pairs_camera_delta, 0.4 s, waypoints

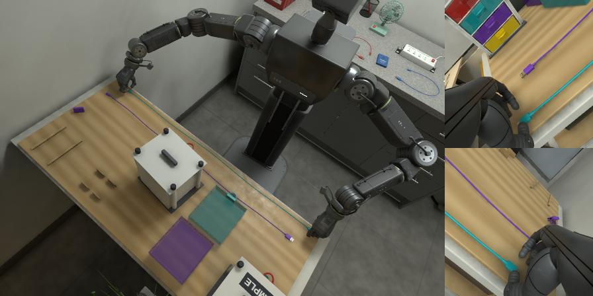R -436 -271 1248, -14 50 86, -61 64 -47, 12, tips 14 22 91, 14 57 92, 5 37 63, -8 34 56, -17 32 50. L 341 312 1029, -14 50 85, 63 -62 46, 12, tips 14 -22 90, 15 -57 92, 5 -36 63, -8 -34 56, -18 -33 51. Base. Camera 1010, 14 -50 -85

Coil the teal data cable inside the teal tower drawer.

R: position x=-2 y=+5 z=+12 grip=+1 thumb thumb_x=+0 thumb_y=-1 thumb_z=+0 index index_x=+0 index_y=+0 index_z=+1 middle middle_x=+0 middle_y=+0 middle_z=+0 ring ring_x=+0 ring_y=+0 ring_z=+1 little little_x=+0 little_y=+0 little_z=+0 | L: position x=-2 y=+7 z=+11 grip=+1 thumb thumb_x=+0 thumb_y=+0 thumb_z=+1 index index_x=+0 index_y=+0 index_z=+0 middle middle_x=+0 middle_y=+0 middle_z=+0 ring ring_x=+0 ring_y=+0 ring_z=+0 little little_x=+0 little_y=+0 little_z=+0 | base forward=+0 left=+0 turn_left=+0.0
